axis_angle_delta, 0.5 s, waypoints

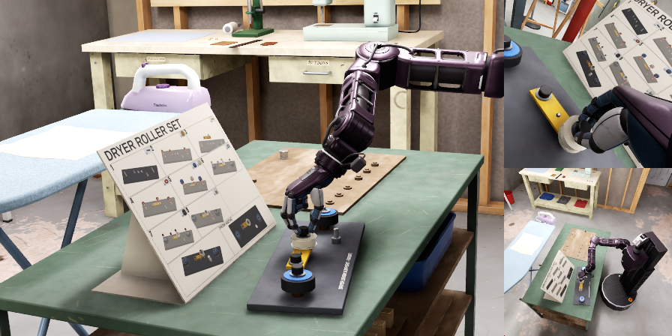R 567 1 69, 3 8 -100, 100 0 3, 12, tips 13 27 104, 20 52 105, 5 53 105, -8 35 47, -18 35 43. Base. Camera 784 1484 609, -8 -96 -27, -99 10 -5

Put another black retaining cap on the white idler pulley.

position: 0.0 0.0 -0.1; rotation: -0.05 0.95 -0.31 0.1; gripper: 3.7; thumb: 0.0 -1.2 0.0; index: 0.0 1.2 0.0; middle: 0.1 1.2 0.0; ring: 0.0 -0.1 0.4; little: 0.0 -0.2 0.3
base: 0.0 0.0 0.0
